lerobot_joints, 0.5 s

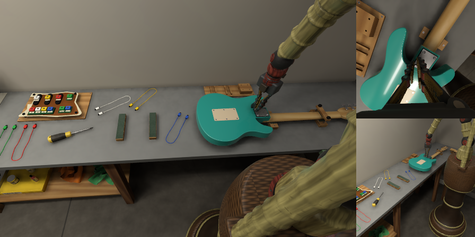R joints 12 23 41 91 1 25 -135, 546 -106 104, 0 1 -100, -84 -54 0, 7. Torso joints 392. Base. Camera -89 362 832, 62 -7 -78, -7 -100 3
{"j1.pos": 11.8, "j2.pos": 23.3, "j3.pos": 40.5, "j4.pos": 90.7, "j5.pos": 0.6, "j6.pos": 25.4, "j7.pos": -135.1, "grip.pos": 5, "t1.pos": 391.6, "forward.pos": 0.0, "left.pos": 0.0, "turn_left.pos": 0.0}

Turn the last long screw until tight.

{"j1.pos": 12.0, "j2.pos": 22.5, "j3.pos": 40.9, "j4.pos": 91.9, "j5.pos": 0.8, "j6.pos": 24.3, "j7.pos": -65.9, "grip.pos": 0, "t1.pos": 391.6, "forward.pos": 0.2, "left.pos": -0.2, "turn_left.pos": 0.0}
